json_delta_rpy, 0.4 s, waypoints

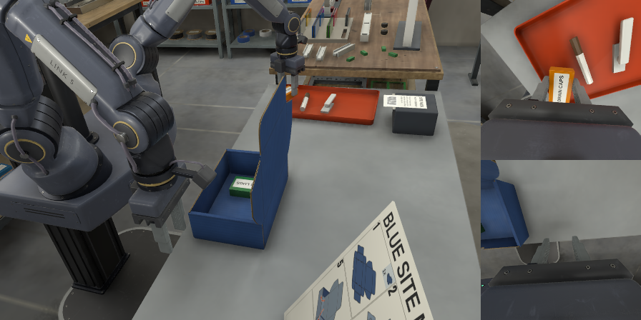R 391 -292 143, 0 0 -100, 0 -100 0, 44. L 432 485 57, 0 0 -100, 86 -51 0, 45. Base. Camera 689 -698 618, -30 77 -57, 95 30 -9

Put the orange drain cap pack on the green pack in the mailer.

{"right": {"position": {"x": -0.1, "y": -0.7, "z": -0.2}}, "left": {"position": {"x": 4.7, "y": -160.0, "z": 39.0}, "rotation": {"roll": -0.3, "pitch": 0.0, "yaw": -20.9}, "grip": 0.37}, "base": {"forward": -0.1, "left": -0.1, "turn_left": 0.0}}
